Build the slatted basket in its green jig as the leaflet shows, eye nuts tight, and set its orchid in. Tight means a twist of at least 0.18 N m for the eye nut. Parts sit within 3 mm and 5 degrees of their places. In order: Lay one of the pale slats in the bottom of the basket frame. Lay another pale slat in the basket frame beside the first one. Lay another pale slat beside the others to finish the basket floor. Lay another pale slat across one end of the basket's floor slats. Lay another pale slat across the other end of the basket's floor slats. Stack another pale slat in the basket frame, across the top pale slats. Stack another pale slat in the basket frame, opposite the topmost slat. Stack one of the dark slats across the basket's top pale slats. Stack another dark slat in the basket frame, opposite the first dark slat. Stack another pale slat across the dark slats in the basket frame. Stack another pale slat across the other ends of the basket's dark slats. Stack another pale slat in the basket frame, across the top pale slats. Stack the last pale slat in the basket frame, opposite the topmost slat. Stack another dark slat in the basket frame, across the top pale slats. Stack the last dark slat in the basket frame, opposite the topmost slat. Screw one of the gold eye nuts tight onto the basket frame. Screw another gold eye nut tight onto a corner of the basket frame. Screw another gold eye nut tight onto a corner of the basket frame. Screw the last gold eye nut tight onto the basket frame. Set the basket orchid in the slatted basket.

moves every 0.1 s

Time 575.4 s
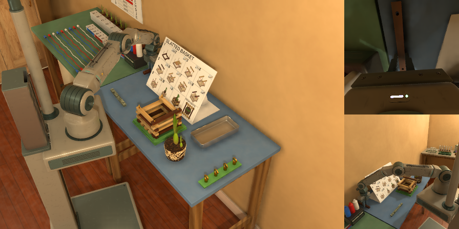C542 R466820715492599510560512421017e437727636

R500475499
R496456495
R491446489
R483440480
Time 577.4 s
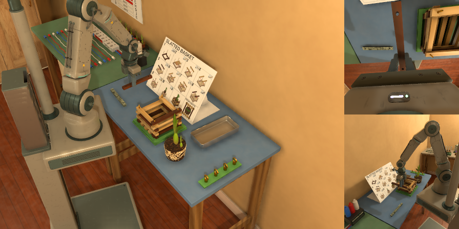C542 R450781623499600502559502419017e417653579

R538502447498500499500
R535505458
R527509469
R516513484499500499500
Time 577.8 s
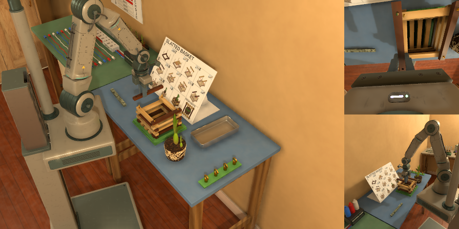C542 R464783605499600501559501419017e423653574

R506514494
R501510500
hold
hold
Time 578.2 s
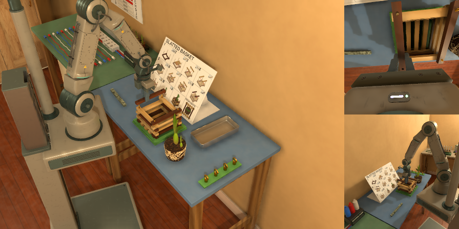C542 R466787604500600500559500419017e426655577

hold
hold
R500504500
R500509500e503504511
R500514500499500499500e506506514
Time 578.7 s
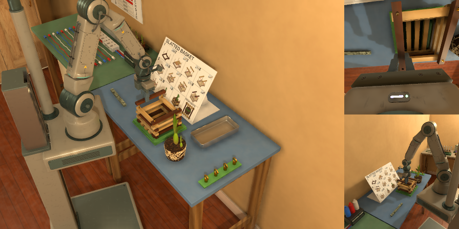C542 R466788604500600500559500419017e427655578

R500515501e509507512
R500515500e510507509
R500512500e508506507
R500507500e505504504
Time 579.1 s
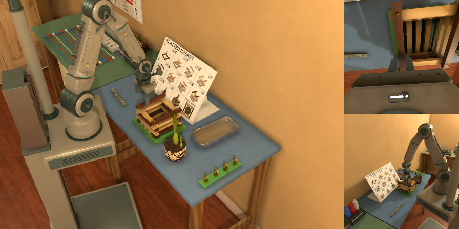C542 R466794604501600499559499419017e430658583

Re502501501
hold
hold
R500500500500500501513
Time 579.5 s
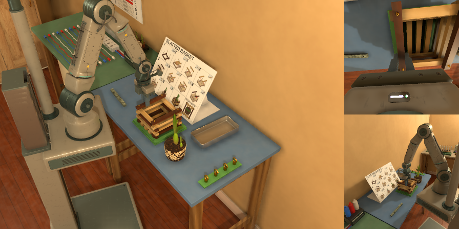C542 R466795604501600499559499419017e431658583

hold
hold
hold
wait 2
R500490500
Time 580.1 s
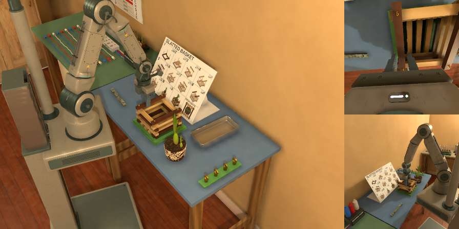C542 R466795604500600499559499419030e431659583

R502480498
R511474491
R523476482500500500496
R537480473
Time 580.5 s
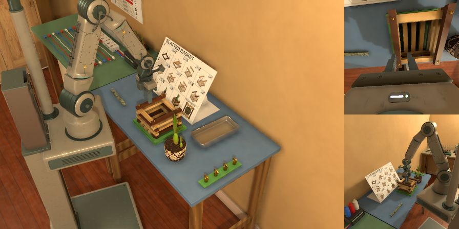C542 R470786601500600499559499419026e427655576

R545484465
R550489461
R551494461
R551497461500497499500
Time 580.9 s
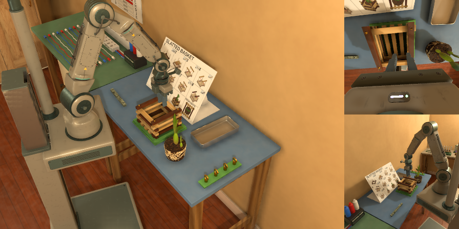C542 R487781588500600500559500419026e435656571

R551499461500492499500e529511493
R551500461500482499500
R551503461500473500500
R551505461500467500500
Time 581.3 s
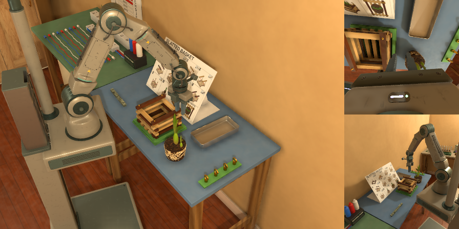C542 R510781571500600500575500434026e448661566

R551506461500464500500
R551508462500464499500
R550510461500464500500
R550512461500464500500
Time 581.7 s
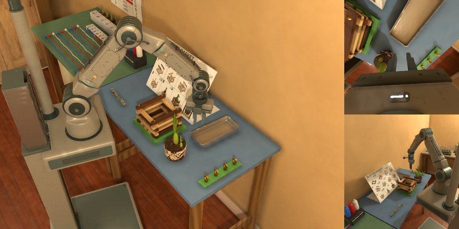C542 R531784556500600501598500479026e463671556

R550513462500464500500
R549515463500464499500e534537472
R548518464500464499500e533542473
R547521465500466500500e532547473
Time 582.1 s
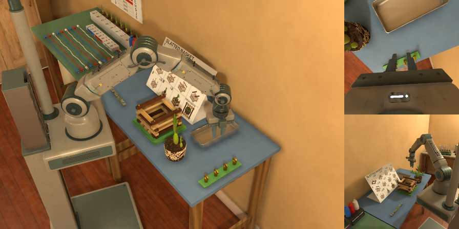C542 R549789542499600501597500523026e478686544

R544524466500470500500e530551474
R536526473500479499500e524548481
R526526481500489499500
R514521491500496499500
